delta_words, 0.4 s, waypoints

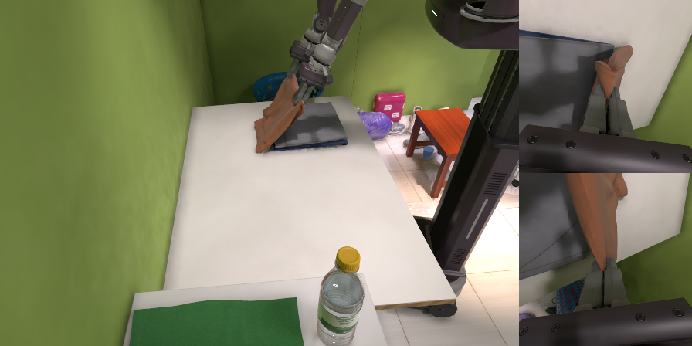R 93 597 1288, -45 89 7, -89 -45 -6, 6. L 105 599 1082, -44 90 -3, -89 -44 -6, 8. Base. Camera 776, -3 65 76, 100 5 0

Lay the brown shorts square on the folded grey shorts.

R right 98 down 80 away 5 tipaway 0 close 1 L right 98 down 80 away 5 tipaway 0 close 7 B500500500
